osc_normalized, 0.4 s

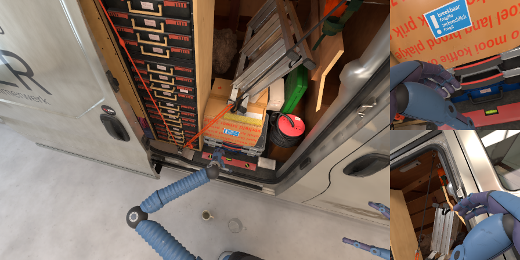R 425 -101 1379, 48 87 -14, 79 -36 49, 116, tips 15 -27 139, 23 111 142, 6 111 142, -11 112 137. L 772 354 784, 29 -31 -90, -93 -33 -18, 83, tips 15 8 142, 23 -90 142, 6 -90 142, -11 -90 138. Camera 221 346 2085, 48 17 -86, 28 -96 -4

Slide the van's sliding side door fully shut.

[-0.003, 0.000, 0.001, 0.000, 0.000, 0.000, -1.00, 0.000, 0.000, 0.000, 0.000, 0.000, 0.000, 0.000, 0.000, 0.000, 0.000, 0.000, 0.000, 0.006, 0.215, 0.491, 0.052, 0.089, 0.261, -0.28, -0.004, -0.039, 0.008, 0.000, 0.035, -0.002, 0.000, 0.012, 0.000, 0.000, 0.000, 0.000]
